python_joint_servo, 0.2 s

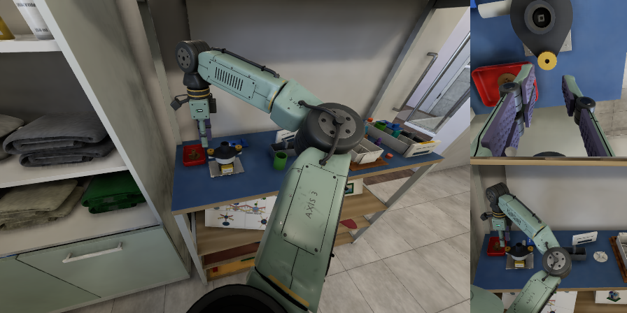R joints 35 115 -76 87 116 -104 142, 716 120 148, 0 0 -100, -99 -12 0, 31. Torso joints 572. Camera 242 2 453, 78 2 -63, 3 -100 0
arm.servo_j([0.618, 2.009, -1.319, 1.527, 2.016, -1.815, 2.474])
arm.gripper.move(0.031)
torso.move(0.572)

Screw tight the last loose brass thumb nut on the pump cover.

arm.servo_j([0.565, 2.056, -1.320, 1.476, 2.052, -1.836, 2.493])
arm.gripper.move(0.070)
